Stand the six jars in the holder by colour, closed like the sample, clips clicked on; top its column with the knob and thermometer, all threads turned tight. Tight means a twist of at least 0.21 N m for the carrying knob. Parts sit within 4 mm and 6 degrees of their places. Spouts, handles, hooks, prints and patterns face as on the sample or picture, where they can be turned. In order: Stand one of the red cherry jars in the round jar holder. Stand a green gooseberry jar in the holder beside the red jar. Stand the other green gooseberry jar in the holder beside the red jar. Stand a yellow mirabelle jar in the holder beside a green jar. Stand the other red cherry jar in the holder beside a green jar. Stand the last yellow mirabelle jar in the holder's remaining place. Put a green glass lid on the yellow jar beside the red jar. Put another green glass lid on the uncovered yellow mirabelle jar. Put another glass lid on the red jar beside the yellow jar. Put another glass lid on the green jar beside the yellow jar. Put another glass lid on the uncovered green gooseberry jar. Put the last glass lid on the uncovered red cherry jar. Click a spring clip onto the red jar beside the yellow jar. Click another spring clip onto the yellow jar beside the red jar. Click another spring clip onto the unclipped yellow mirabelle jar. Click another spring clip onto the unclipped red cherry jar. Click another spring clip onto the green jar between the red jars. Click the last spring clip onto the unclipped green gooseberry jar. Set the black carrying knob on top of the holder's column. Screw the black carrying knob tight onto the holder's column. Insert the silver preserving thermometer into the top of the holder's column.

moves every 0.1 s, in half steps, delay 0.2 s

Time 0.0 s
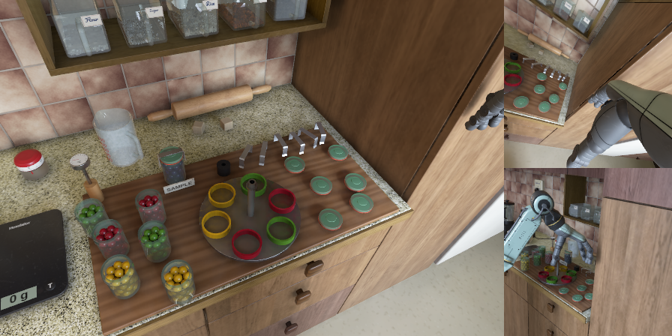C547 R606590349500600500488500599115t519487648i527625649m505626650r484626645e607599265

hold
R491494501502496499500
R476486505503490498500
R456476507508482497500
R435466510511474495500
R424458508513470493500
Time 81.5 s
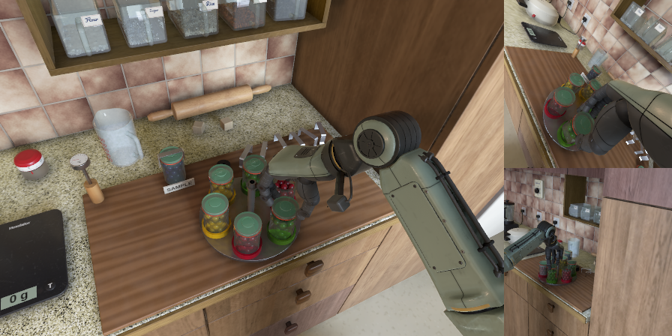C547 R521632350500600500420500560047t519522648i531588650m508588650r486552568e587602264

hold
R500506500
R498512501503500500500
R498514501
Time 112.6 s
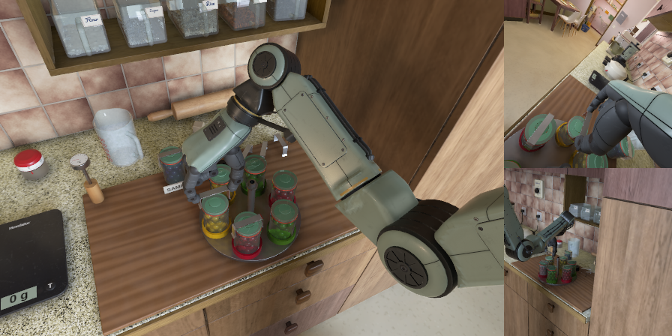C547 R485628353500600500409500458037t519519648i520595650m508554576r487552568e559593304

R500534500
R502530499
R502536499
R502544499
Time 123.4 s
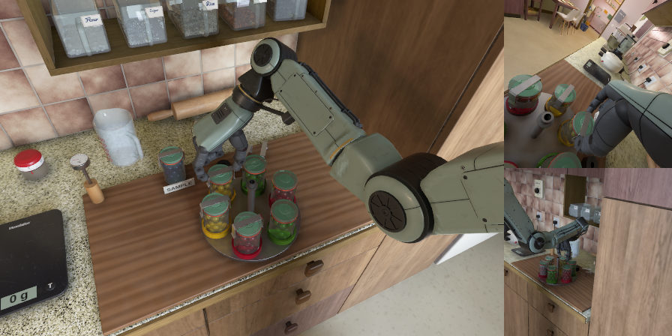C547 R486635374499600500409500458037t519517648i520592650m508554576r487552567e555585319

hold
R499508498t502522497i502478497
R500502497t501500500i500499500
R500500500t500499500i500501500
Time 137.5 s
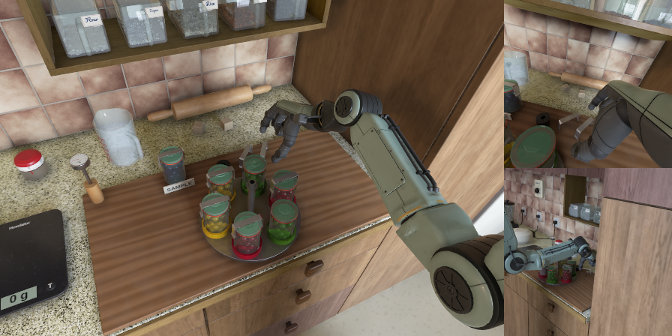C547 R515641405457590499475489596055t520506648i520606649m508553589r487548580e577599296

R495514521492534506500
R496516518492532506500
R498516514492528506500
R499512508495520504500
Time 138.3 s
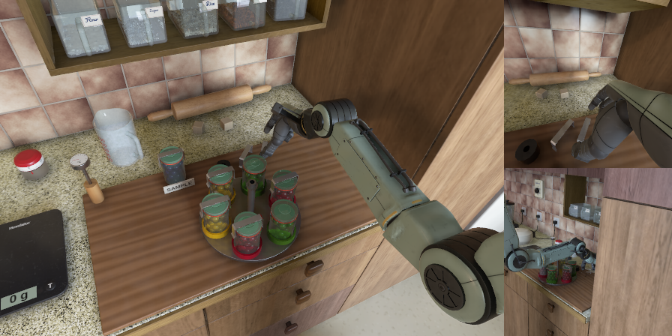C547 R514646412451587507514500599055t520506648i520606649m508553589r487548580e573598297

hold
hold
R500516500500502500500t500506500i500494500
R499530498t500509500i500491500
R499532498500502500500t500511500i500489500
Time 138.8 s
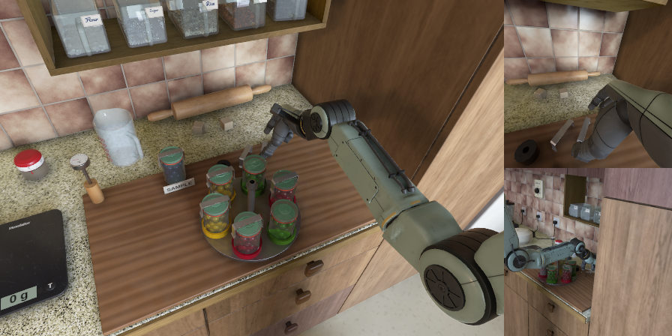C547 R514647412451587508515500599055t520506648i520606649m508553589r487548580e573598297

R500522500t500511500i500489500
R500512500t500511500i500489500
Rt499503500i500496500
Rt500513499i501487499m500500497r500501497
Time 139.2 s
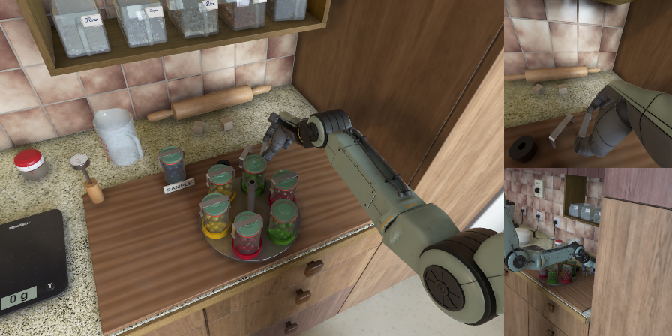C547 R514652412451587508517500599039t520516648i520595650m508553589r487548580e573598297

Rt501522497i503478497m500500496r500500496
Rt501525496i503475495m500500496
Rt501527495i503474495m500500496r500500497
Rm500500496r500500497
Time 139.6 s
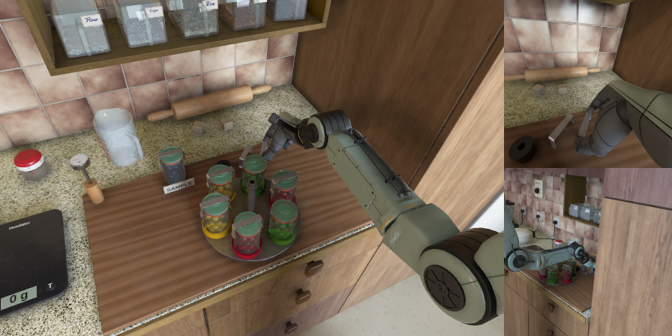C547 R514652412451587509517500599037t520517649i519593650m508553587r487549577e573598297

R500502500m500500496r500500497
R500486500m500500496r500501497
R499462498500502500500m500500496r500501497
R500432493500510500500
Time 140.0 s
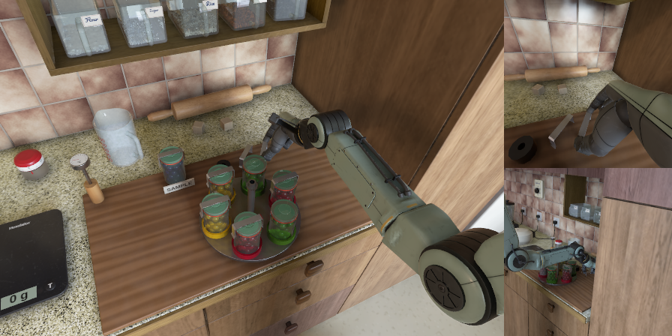C547 R514652412451587509517500599037t520517648i519593650m508553582r487549573e573598297

R502412482500522500500m500501497r500501497
R503410460500530500500
R505422442500534500500
R507442424500536500500r500501499
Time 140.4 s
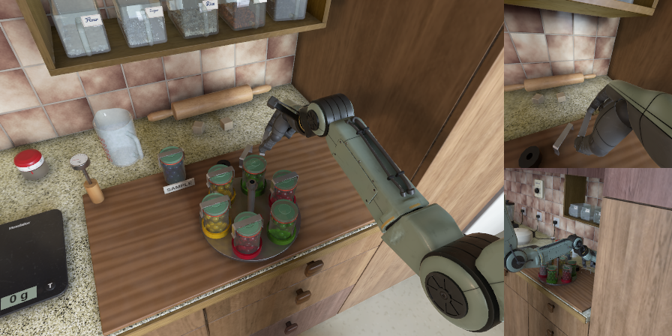C547 R514639411452587513525500597037t520517648i519593650m508553577r487550570e573599295

R507460411498538501500
R508480403497538500500
R509492400499536498500
R508496398500536500500
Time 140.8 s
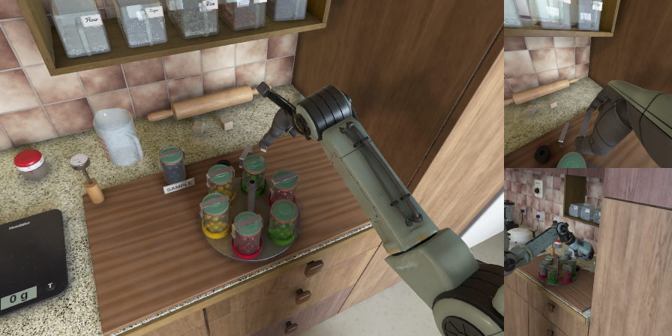C547 R516626395456586526550500586037t520517648i519593650m508554576r487551568e575601284

R508498398498536501500
R509500397497536500500
R509502400497536500500
R508504405497534500500
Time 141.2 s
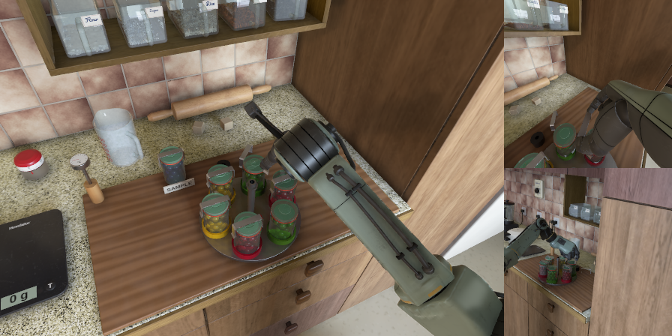C547 R518624374465586537572500569037t520517648i519593650m508554576r487551568e580602274

R508508415497532500500
R505514439497524500500
R501516464497514500500
R501512484
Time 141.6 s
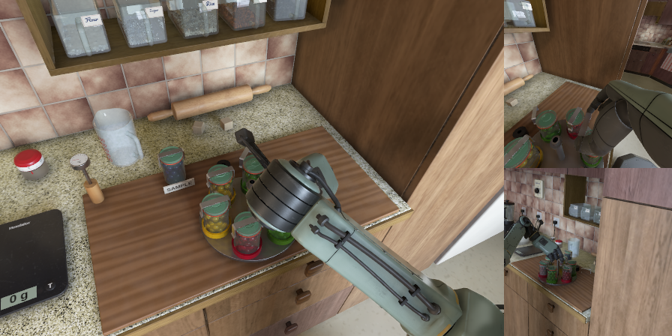C547 R521625354475586545588500548037t520517648i519593650m508554576r487551568e582602271

R499506496499502498500
R500502497
R499500498497500500500
hold
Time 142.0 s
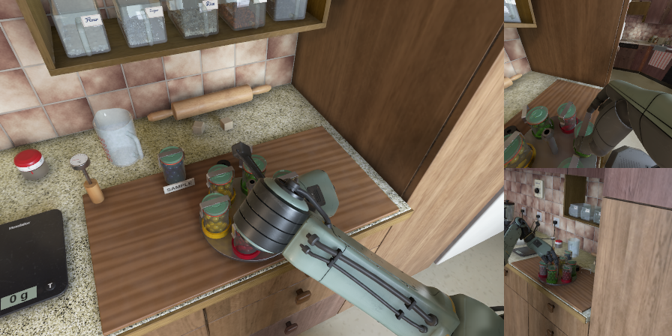C547 R521627349479586546591500542037t520517648i519593650m508554576r487551568e582602271

hold
R504514499503500500500t502532494i505469493
R506530498504500502500t503540490i506461489
R504538499t503541489i506460488
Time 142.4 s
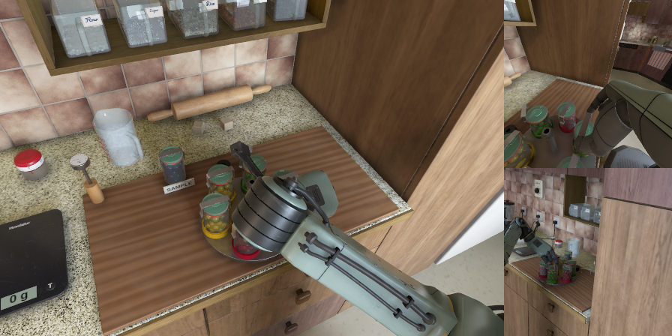C547 R521627349479587545591500542037t520517648i519593650m508554576r487551568e582602271

R503536500t504542489i505459488
R503534500
R502534499
R502540499499500498500
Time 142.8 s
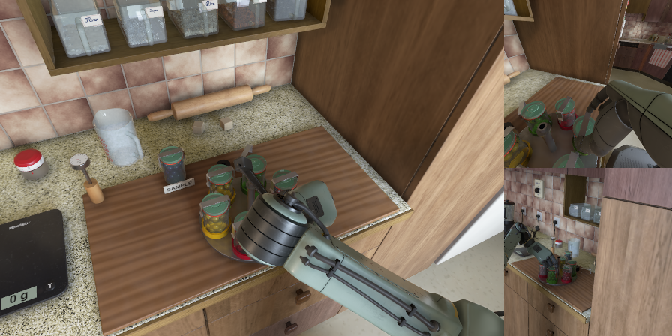C547 R522634349478586547591500542036t519518649i522593650m508554576r487551568e584602270

R500548500
R500546503
hold
R499524506
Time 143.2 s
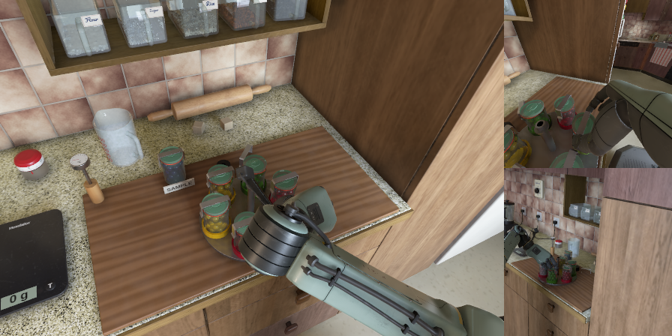C547 R522636348477584549591500542037t526518649i522593650m508554576r487551568e585602270

R499514506
R499512506
R500514503
hold
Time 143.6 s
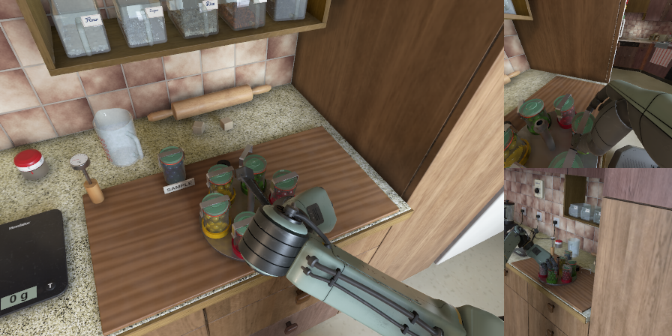C547 R522636348478585548591500542037t526518649i521593650m508554576r487551568e585602270

hold
R500508503t499522496i502478496
R500500503t500501500i500499500
R500500503t500499500i500501500
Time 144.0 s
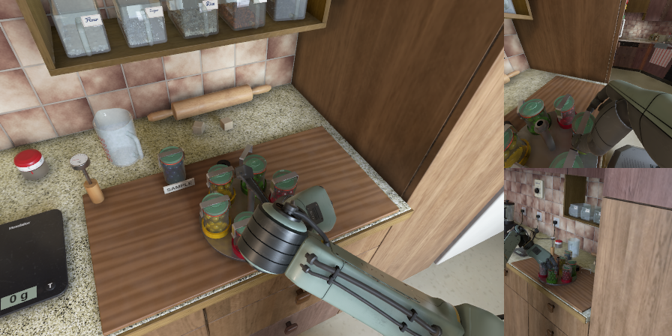C547 R522636348478585548591500542037t525518649i521593650m508554576r487551568e585602270

R498498501
R500488500i500501500
R500478500t501500500
R501476502t500496500i500504500m500500501r500500501
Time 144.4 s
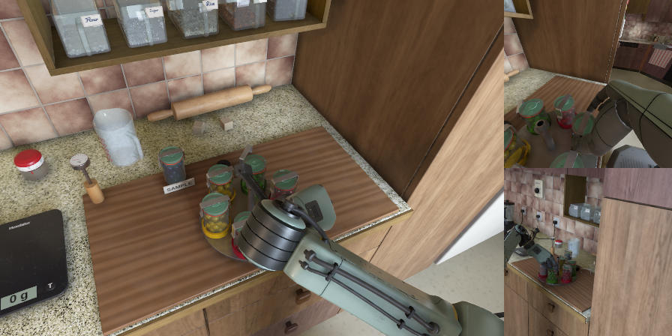C547 R522636349479586547591500542041t525515649i521595650m508554576r487551568e585603270

R500480500t497496500m500499506r500498505
R500488500t495498500i499503500m500500507r500499506
Rm500500507r500499507
Rt497501500i499500500m500500507r500499506
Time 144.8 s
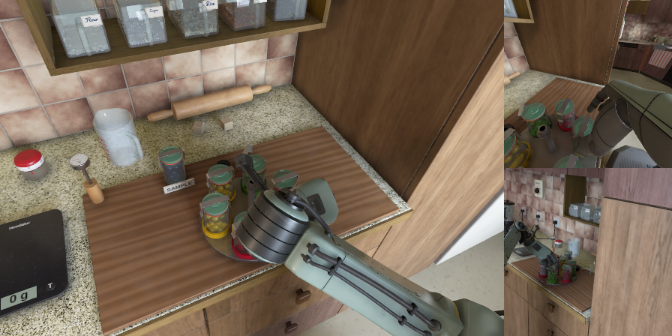C547 R522631349479586547591500542045t525512649i521598650m508553578r487551570e584602270

R500500500m500499506r500499505
R500496500t499499500i500502500r500499503
R497480507500498500500t500495500i500505500
R496464518499494498500t500494500i500507500m500500501
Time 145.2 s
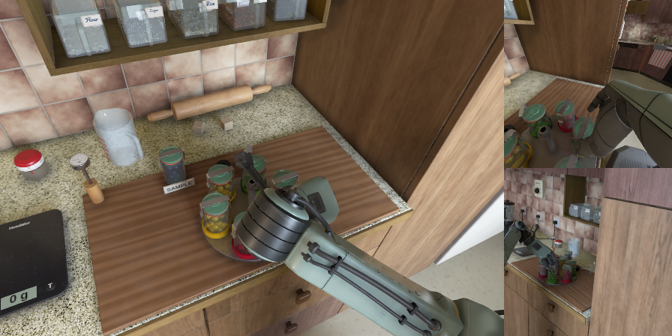C547 R522631349479586547591500542044t520513649i519599650m508553588r487549578e584602270

R485462551498484497500t500495500
R474470583495474494500
R469486601493470493500
R467500608494468495500
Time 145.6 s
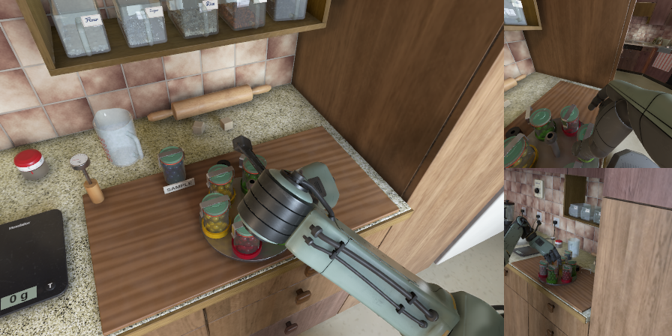C547 R520624354477587544588499548053t520507649i519606650m508552590r487548579e581602272

R467508608495468494500
R467510605495468494500
R466514606495468494500
R467520605495468494500
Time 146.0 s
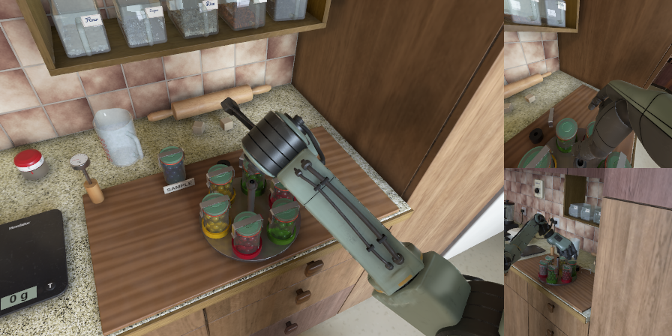C547 R513624376472590533574498567054t520506649i519606650m508552590r487548579e571601281

R469534601495468494500
R470550591496468495500
R478568568496470495500
R486576545496474495500
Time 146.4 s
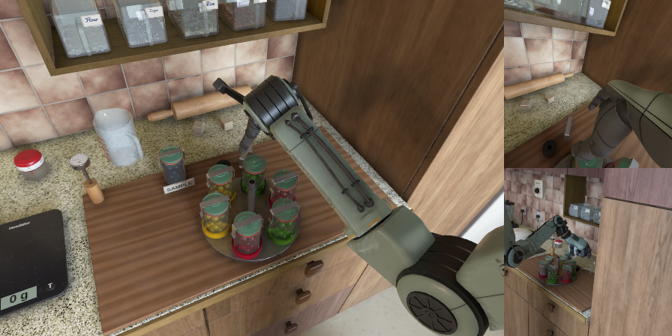C547 R506629398471593521556499583054t520506649i519606650m508552590r487548579e563597295

R494564522498480497500
R497544507499488498500
R498526501500494500500
R500510500
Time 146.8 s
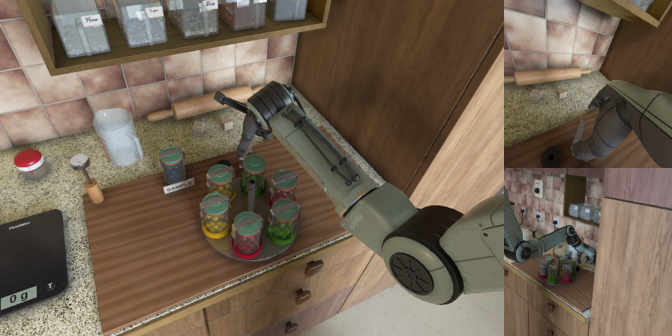C547 R502643409472595512539500592054t520506649i519606650m508552590r487548579e561594303

hold
hold
hold
R496506498
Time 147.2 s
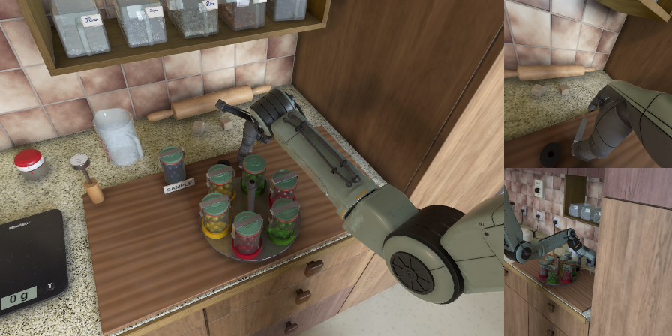C547 R502646409471595511536500593054t520506649i519606650m508552590r487548579e561594303

R492510496
R495508496
hold
R500500500
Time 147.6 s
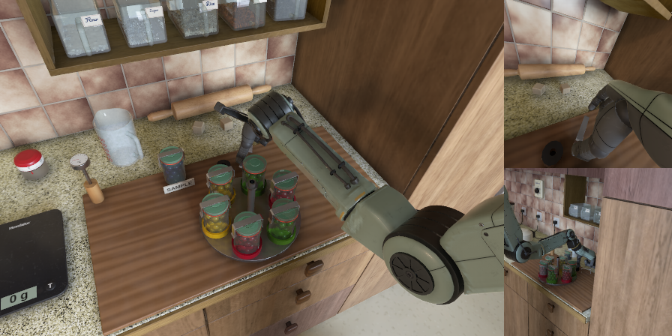C547 R501648409471595511536500593054t520506649i519606650m508552590r487548579e561594303

hold
R500502500t500502500i500498500
R500514500t500506500i500494500
R500524500t500509500i500491500
R500524500t500511500i500490500
R500518500t500511500i500490500
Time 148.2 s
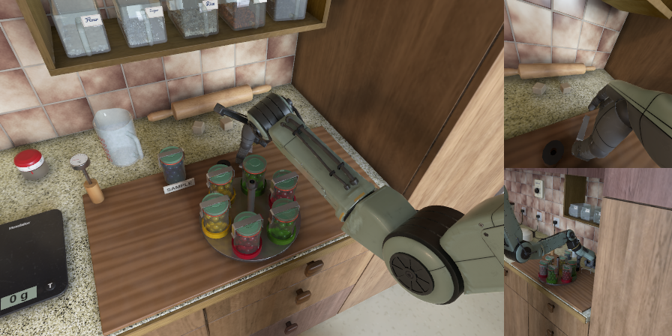C547 R501649409471595511536500593051t519508649i519604650m508552590r487548579e561594303

Rt500510500i500490500
Rt500503500i501495500m500500499
Rt501512498i502486498m500500497r500501497
Rt501522496i503477496m500500496r500500496
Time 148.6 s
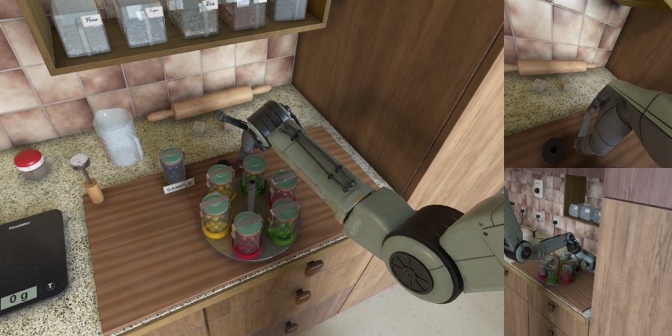C547 R501652409471595512536500593038t520517649i519595650m508552590r487548579e561594303

Rt501525496i503475496m500500496
Rt501527495i503473495m500500496r500500497
Rm500500496r500500497
R500502500m500500496r500500497
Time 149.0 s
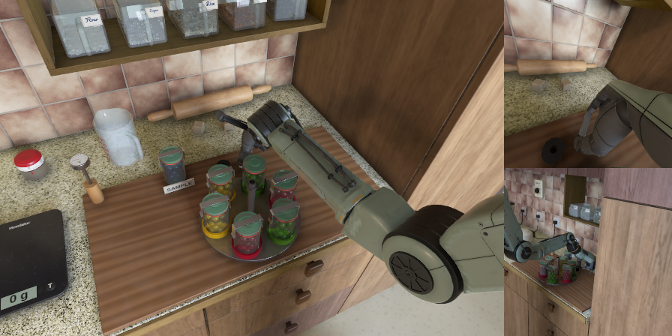C547 R501652409471595512536500593037t520517649i520594650m508552586r487548576e561594303

R500486500m500500496r500501497
R499466498m500500496r500501497
R500444497500508500500
R501430494500520500500t502527495m500501497r500501497
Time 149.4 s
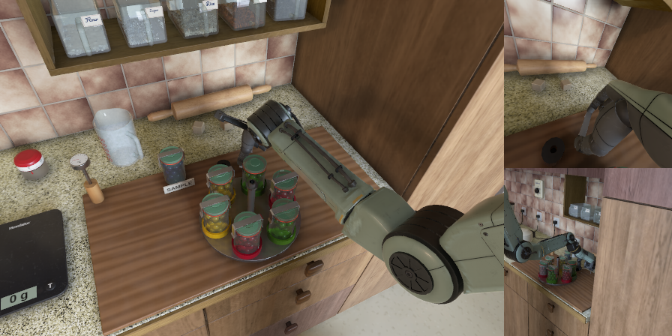C547 R501651409471595511536500593036t519518649i520594650m508553580r487549572e561594303

R499428488500528500500
R500434483500532500500
R502442476499534498500r500501499
R505446466499536498500
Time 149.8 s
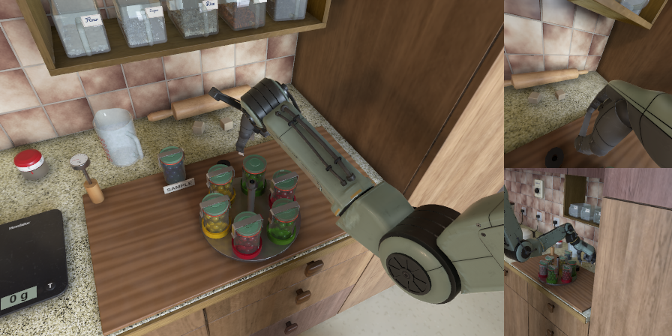C547 R501638408472595515548500588037t519518649i520594650m508553576r487550568e559594303

R506456454500536500500
R506470444500534500500
R507486438497534500500
R509494437497536500500
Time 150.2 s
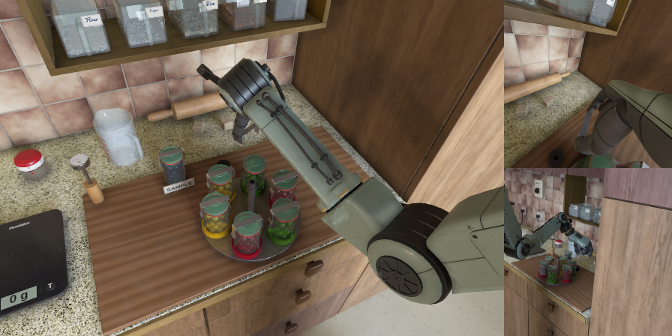C547 R503626400477595522569500572037t519518649i520594650m508554576r487551567e555593301

R509502441499534498500
R507508448499530498500
R504512465499520498500
R503512480499512498500
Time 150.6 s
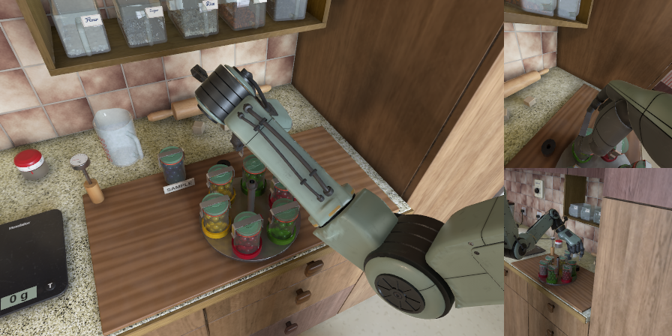C547 R505624387483595527585500553037t519518649i520594650m508554576r487551567e553594297

R501510492497508500500
R500506497
hold
R500500500500500500500
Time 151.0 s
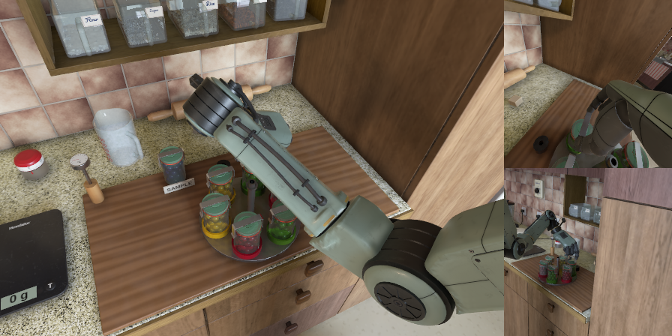C547 R505627382487595528590500543037t519518649i520594650m508554576r487551567e552594296

hold
hold
R504514499511500505500t503531494i504469493
R506530498519500509500t504540490i505461489
R506538498t504541489i506460488
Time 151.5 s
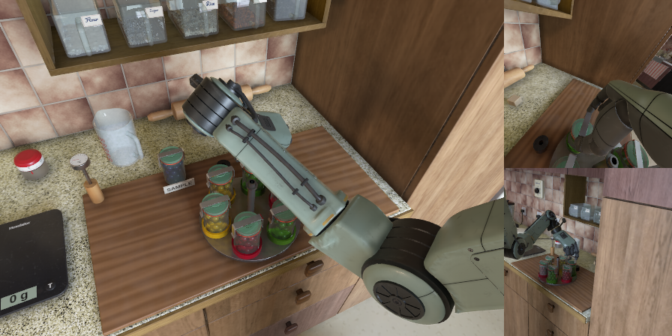C547 R505627382486595529591500542037t519518649i520594650m508554576r487551567e552594296

R504536499504500502500t504542489i506459488
R500536500
R500534500
R502540499500500500500
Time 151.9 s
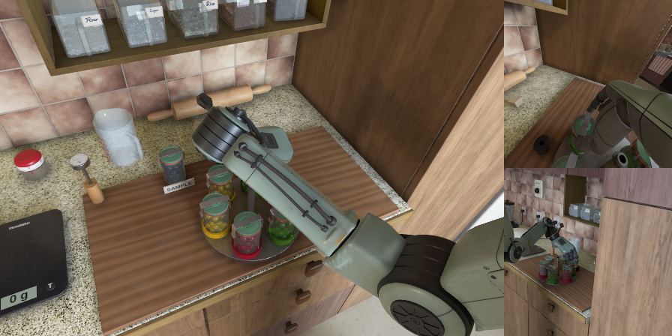C547 R506635382483592536591500542036t520518649i519593650m508554576r487551567e556596292

R502548499
hold
hold
R500532503
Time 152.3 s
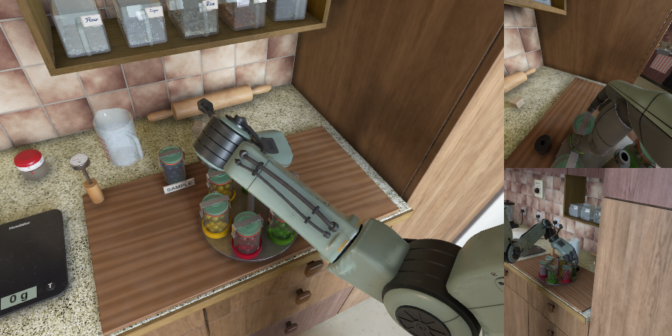C547 R506636382482590539591500542037t524517649i519592649m508554576r487551567e557596292

R500520503
R500518503
hold
hold
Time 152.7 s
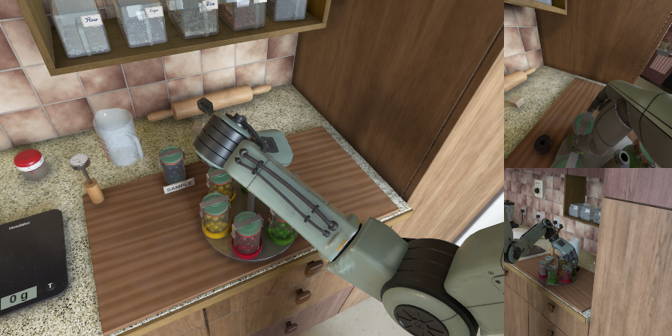C547 R506635382483591538591500542037t523517649i519592649m508554576r487551567e557596292

R501510502t500522497i503479497
R501500502t500501500i500499500
R498498501t500499500i500501500
R498498501
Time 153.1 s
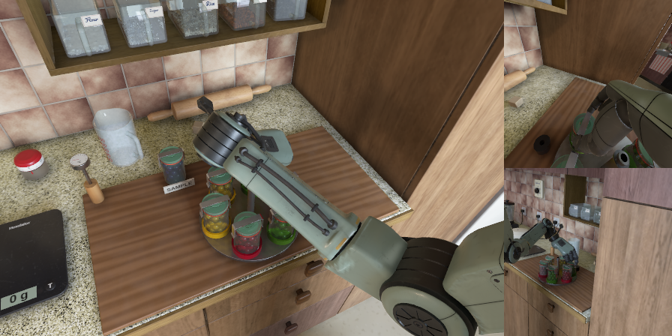C547 R507635382483591537591500542038t523517649i519593649m508554576r487551567e557596292

R500488500t501500500
R502480499i501500500
R500478500t500496500i500504500m500500501r500500501
R500482500t498496499i500505500m500499506r500498506
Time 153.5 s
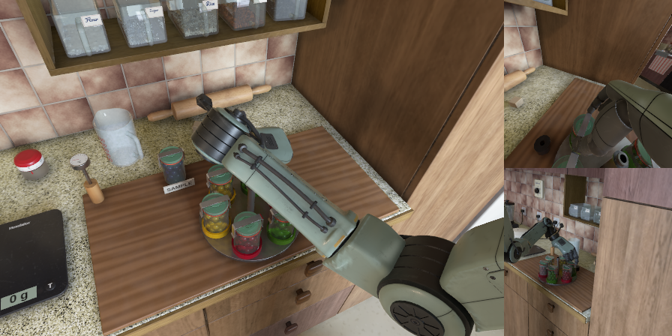C547 R506633382483591537591500542040t523515649i519594649m508554576r487551567e556596292

Rt497498500m500500507r500499506
Rt497501500m500500507r500499507
R500500500m500500507r500499506
Rm500499506r500499505
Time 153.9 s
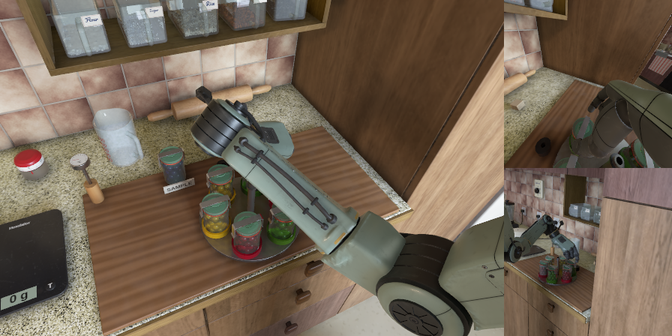C547 R506630382483592537591500542046t521511649i519599649m508553582r487550573e556596292

R498498501t500502500i501497501r500499503
R491494509496496498500t500505500i501494501m500500502
R480492517494490495500t500505500r500500501
R465500530489482491500t500501500i500499500
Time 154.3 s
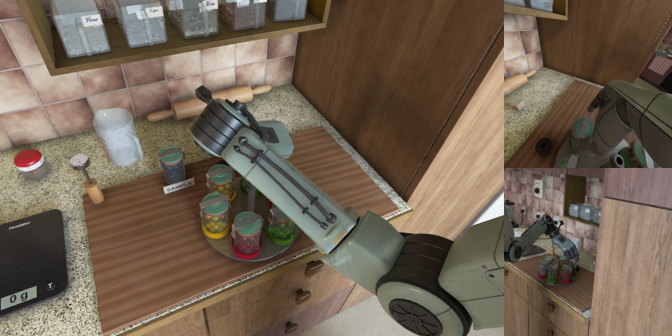C547 R506630382483592536591500542042t520514649i519597650m508552589r487548579e556596292

R452510540483476487500t500507499i500493499m500500499r500500499
R446518544482474486500t500501500i500499500m499500500r500500501
R447524543481474484500t500502500i500498500m499500500r500500501
R452534540481472484500t500499500i500503500m500500501r500500501
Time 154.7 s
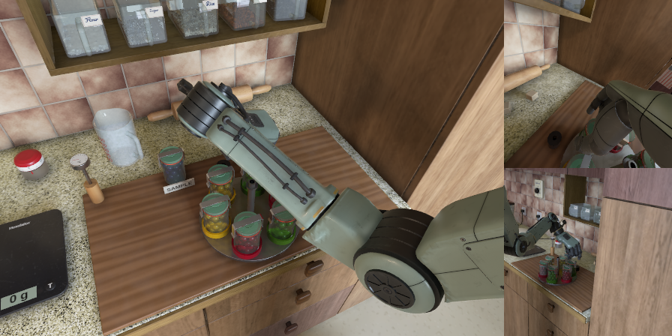C547 R498631389486596525583498555033t520520648i520591650m508552589r487548579e549592299

R459542535482472486500
R469550525483474487500
R480552517485476489500
R491542509488482494500
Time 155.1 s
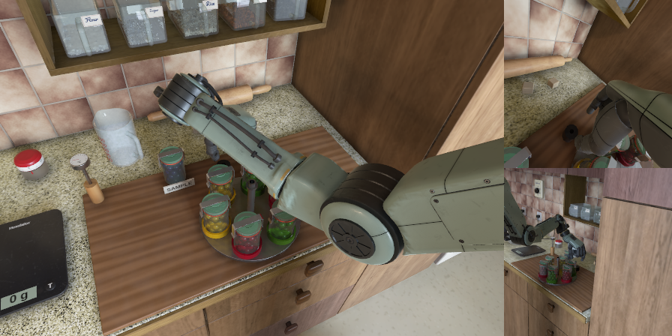C547 R488639397495600508570498571034t520519648i520593650m508552590r487549580e539583309

R497528502493488497500
R499514498
R500506500500498500500
hold
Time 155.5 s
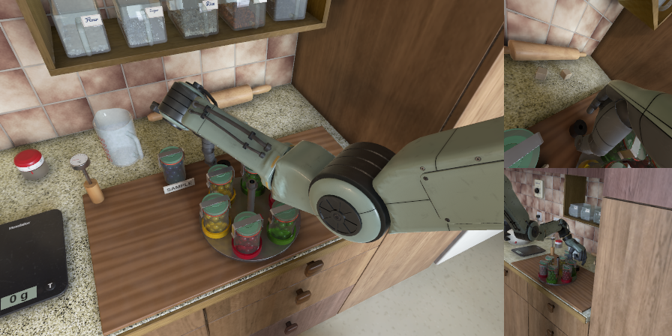C547 R486647398500600500561500579035t520519648i520593650m508552590r487549580e535578314

hold
hold
hold
R499516498t500503500i500497500
